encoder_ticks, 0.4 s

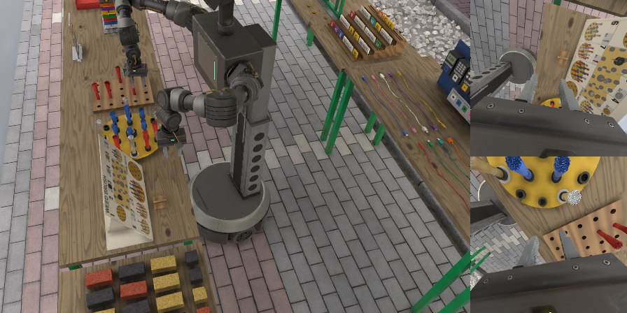R joints 105 44 -119 132 -69 -4 110, 396 -288 1011, 0 0 -100, 91 -42 0, 42. L joints 129 45 -128 129 -67 16 -113, 420 319 1123, 0 0 -100, 98 -19 0, 42. Torso joints 834. Base. Camera 703 1362 2343, -31 -58 -75, -90 43 4
3248,2545,692,3549,1266,2008,3295,42,3520,2564,592,3515,1283,2228,758,42,834,0,0,2048

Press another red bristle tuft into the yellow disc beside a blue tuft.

3276,2729,642,3482,1248,2013,3049,42,3521,2564,593,3516,1282,2229,758,42,834,0,0,2048
